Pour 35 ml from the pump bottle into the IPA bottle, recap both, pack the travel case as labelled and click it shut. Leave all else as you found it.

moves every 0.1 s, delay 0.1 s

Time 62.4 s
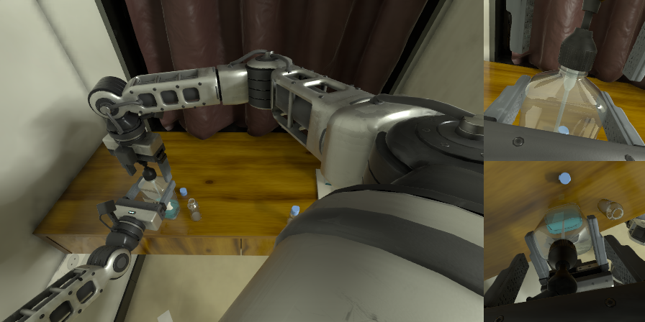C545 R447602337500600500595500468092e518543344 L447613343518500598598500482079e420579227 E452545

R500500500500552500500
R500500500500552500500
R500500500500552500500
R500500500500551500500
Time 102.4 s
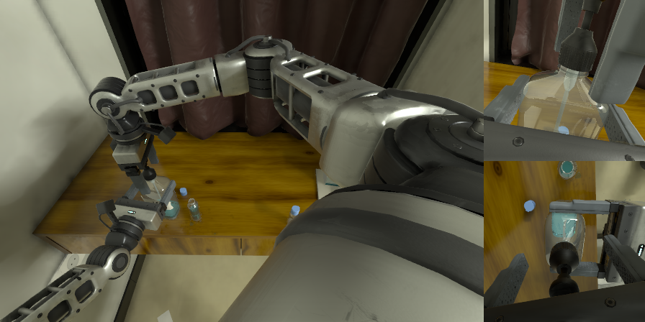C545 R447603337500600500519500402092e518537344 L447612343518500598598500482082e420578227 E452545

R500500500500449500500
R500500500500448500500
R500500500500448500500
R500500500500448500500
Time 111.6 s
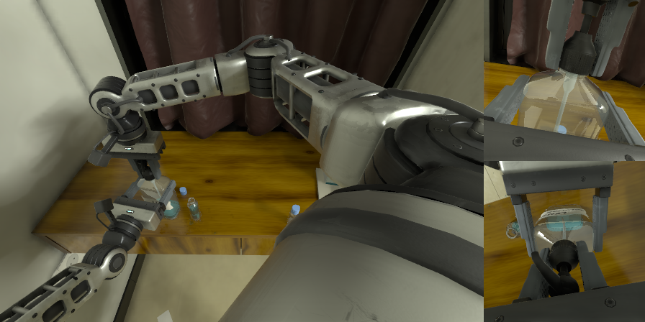C545 R443606338500600500400499506030e515541344 L445615343521500598598500479082e415580228 E452545

hold
hold
hold
hold
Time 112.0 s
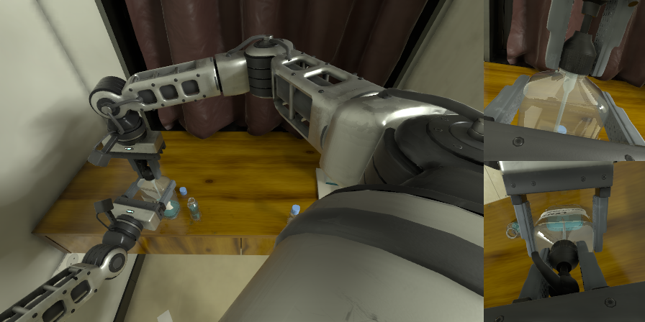C545 R443606338500600500400499506030e515541344 L445615343521500598598500479082e415580228 E452545

hold
hold
hold
hold
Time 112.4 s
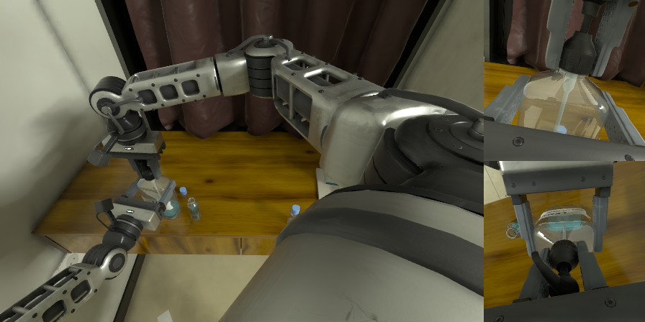C545 R443606338500600500400499506030e515541344 L445615343521500598598500479082e415580228 E452545

hold
hold
hold
hold
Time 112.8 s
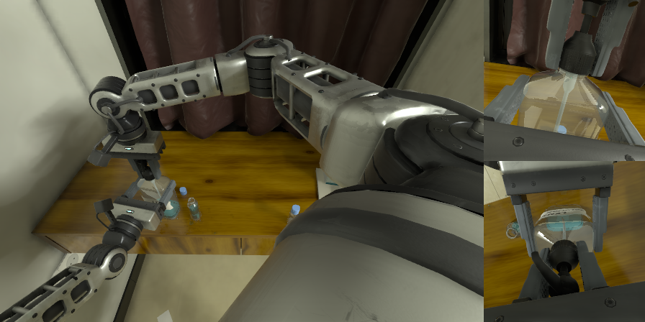C545 R443606338500600500400499507030e515541344 L445615343521500598598500479082e415580228 E452545

L498501502500496500528
hold
hold
hold
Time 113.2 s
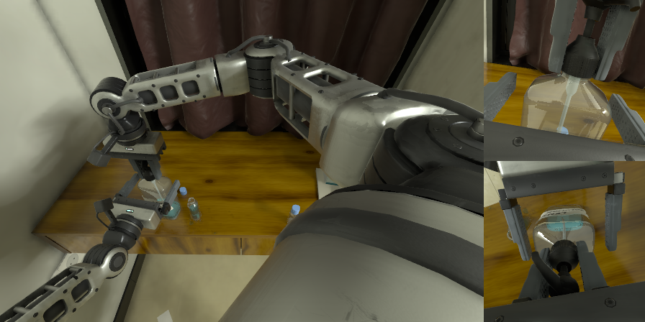C545 R443607338500600500400500510030e515541344 L444615343519500598598500481110e415581228 E452545

L500501499
L499500494
R500498500 L498500487
R500493500 L496501474e489500477
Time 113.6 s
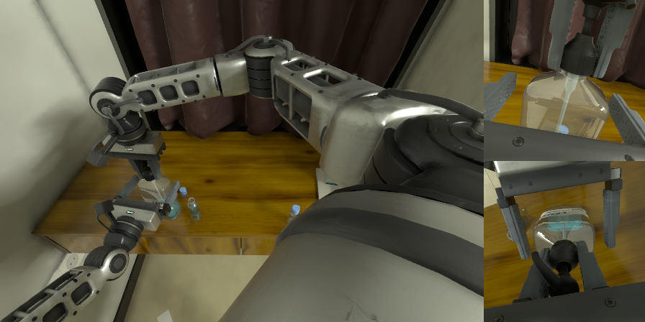C545 R443606338500600500400500510030e514541344 L444615341518500598598500482110e415582226 E452545

R500485500 L496503465
R499471500 L507512465498501500500
R501460500 L521523472495501501500
R503451500500498500500 L532530484493500501500
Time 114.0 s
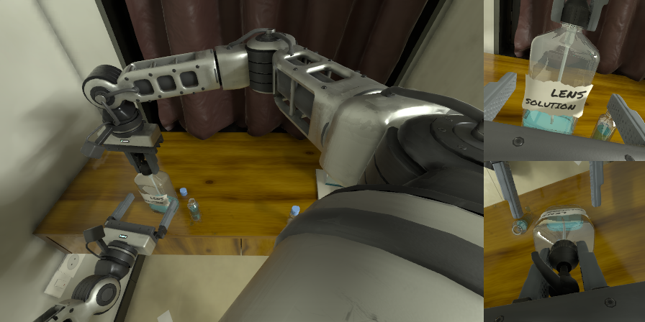C545 R447595338500600500400500510030e518535344 L449616328518502598598500482110e415581215 E452545

R510452500500495500500 L536534493492500501500
R526466502500486500500 L536533498493500501500e523517506
R543484504500478500500 L531529499494500501500
R552494504500473499500 L523521499495500501500
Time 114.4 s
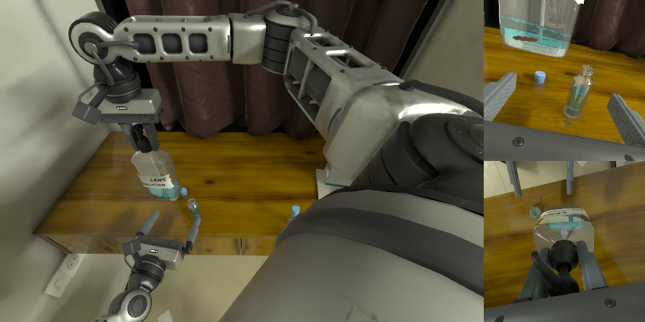C545 R455578338500600501400500495030e524527346 L463630324518513598598499482110e423589213 E452545

R554498504500472499500 L514513499497500501500
R553500503499472499500 L506506499
R553501504499472499500
R554500504500472500500
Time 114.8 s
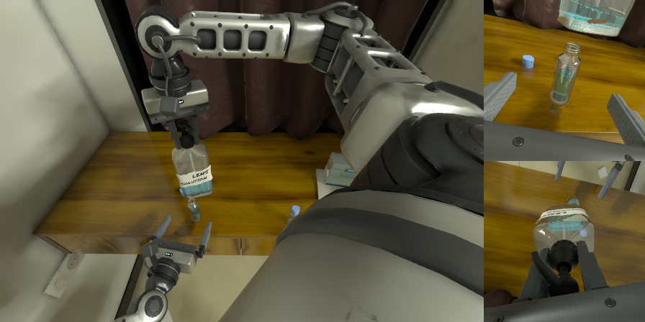C545 R478577340500600500411500455030e547528348 L469634324518517597598500482110e428592214 E452545

R554500504500472500500
R553502503500472499500
R550506503500474499500
R537521503500480500500
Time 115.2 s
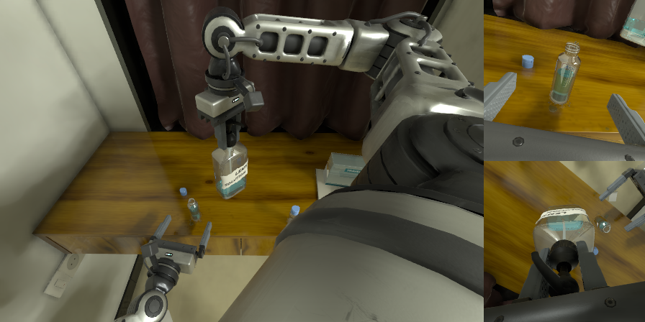C545 R501578341500600500437500423030e570530342 L469634324518517597598500482110e428592214 E452545

R522538502500488500500
R510545501500494499500
R503542500
R500531500
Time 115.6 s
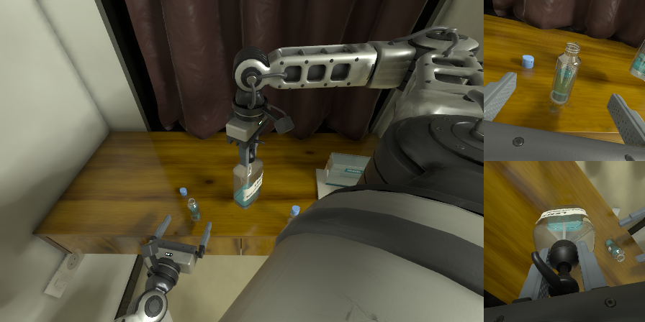C545 R510594342500600500450500413030e581533336 L469634324518517597598500482110e428592214 E452545

R499520500
R499512500
R500508500
R500504500
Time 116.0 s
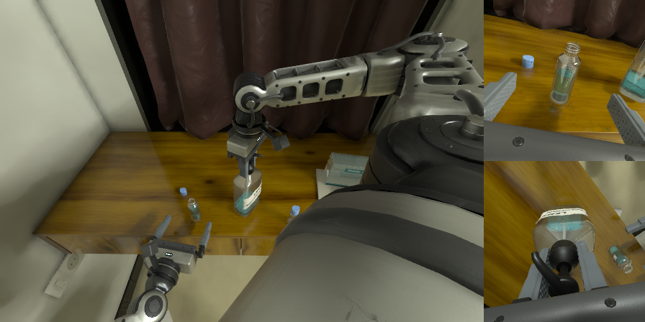C545 R509602342500600500450500413030e580534336 L469634324518517597598500482110e428592214 E452545

R500501500
hold
hold
hold
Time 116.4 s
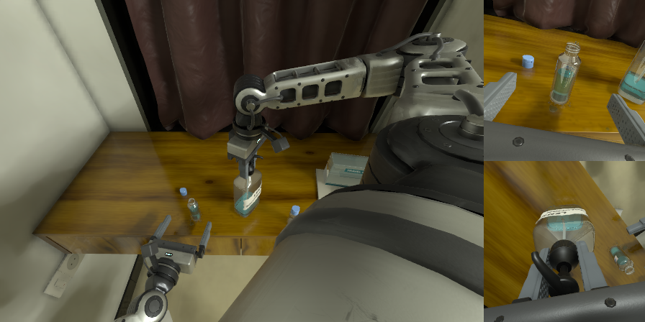C545 R510603342500600501450500413030e580535337 L469634324518517597598500482110e428592214 E452545

hold
hold
hold
R500500500500500500513
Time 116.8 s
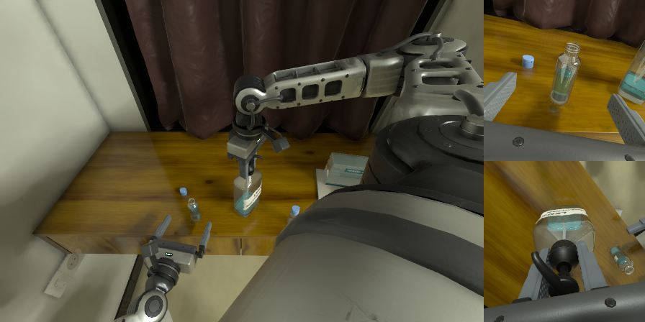C545 R510603342500600500450500413030e580535337 L469634324518517597598500482110e428592214 E452545

hold
hold
R500496500 L501501502
R500491500 L501501506
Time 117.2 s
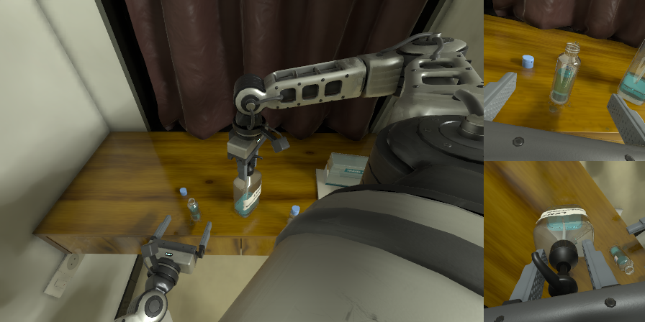C545 R510603342500600500450500413043e580535337 L469634324518517597598500482110e428592214 E452545

R500480500 L502502512
R500468500 L503503518
R495466501500492500500 L504503521
R488473503499480500500 L504504522
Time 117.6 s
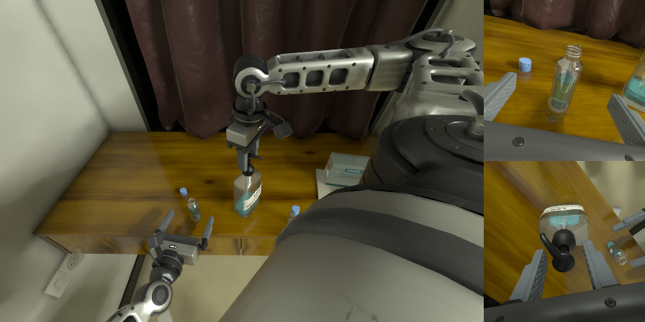C545 R509592342500600501451501413043e581533336 L470635330518517597598500482110e431592219 E452545

R480489505499469500500e481497512 L503503519
R476507507500461500500e476499514 L502502513
R474518507500457500500e474501513 L501502507
R474521507500457500500e473503512
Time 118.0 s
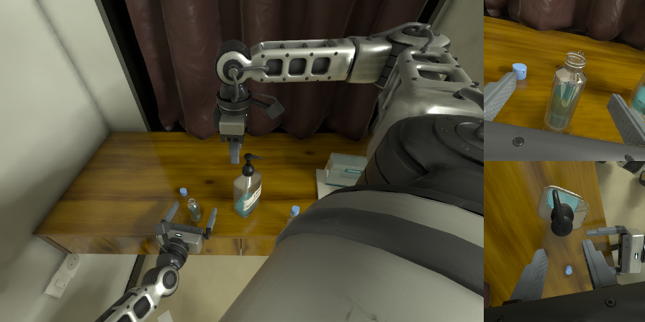C545 R501591344500600500498500400043e574533340 L471637337518517597598500482110e436591226 E452545

R473520507500457500500
R474520506500457501500
R474520506500457501500
R474521507501457501500
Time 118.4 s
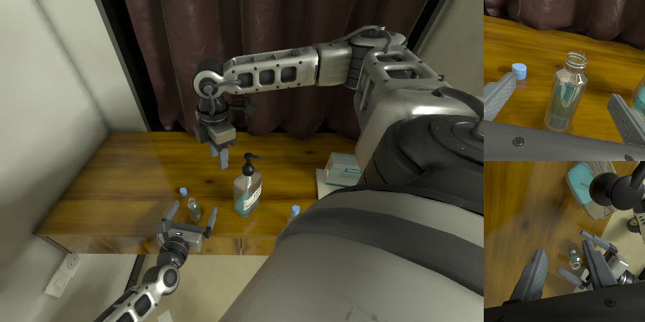C545 R489599347500600499559499419043e562534345 L471637337518517597598500482110e436590227 E452545

R474521507501456500500
R474520507500456500500
R474520506500457500500e470504503
R474520506500457501500e472506501
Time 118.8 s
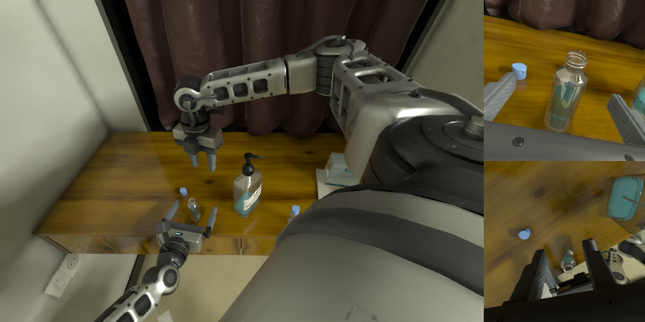C545 R478608350500600500596500471043e550538347 L471637337518517597598500482110e436590227 E452545

R473519507500456501500e471508500
R474520507500456500500
R474520507500457500500
R474520506500457500500
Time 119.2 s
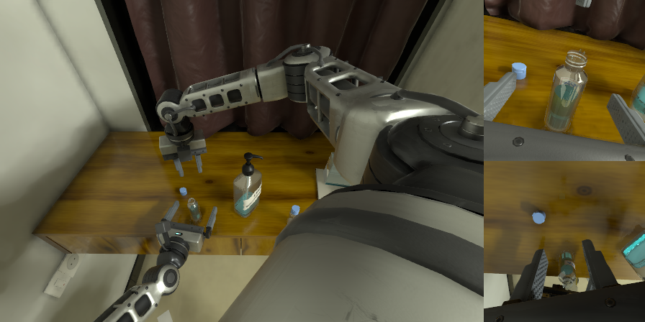C545 R466617353501600499594500535043e537541347 L471637337518517597598500482110e436591227 E452545

R476523506501460501500
R479526506501465501500
R486524504500475500500
R493518501500488500500
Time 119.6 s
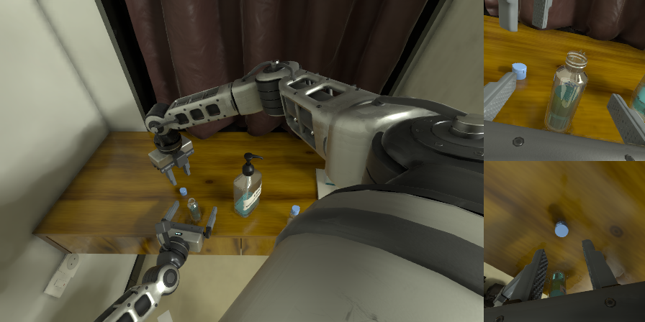C545 R457627356500600500561500579043e524547345 L471637337518517597598500482110e436590227 E452545

R498511501
hold
hold
hold
